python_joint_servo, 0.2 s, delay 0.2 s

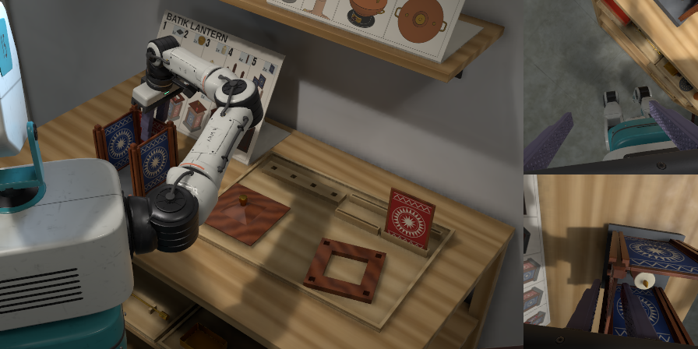R joints 101 38 -106 64 -75 71 -13, 636 -272 947, 20 15 -97, -60 80 0, 34. L joints 150 32 -100 106 -35 99 -107, 284 111 1211, 0 0 -100, 0 -100 0, 128. Torso joints 347. Base. Camera -885 -145 1991, 76 -21 -61, -25 -97 1
right.servo_j([1.761, 0.665, -1.845, 1.119, -1.313, 1.246, -0.229])
right.gripper.move(0.034)
left.servo_j([2.621, 0.563, -1.747, 1.844, -0.615, 1.728, -1.863])
left.gripper.move(0.128)
torso.move(0.347)
base.move(0.000, 0.000, 0.000)

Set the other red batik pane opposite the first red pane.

right.servo_j([1.867, 0.674, -1.806, 1.106, -1.287, 1.382, -0.236])
left.servo_j([2.622, 0.562, -1.747, 1.844, -0.614, 1.727, -1.862])
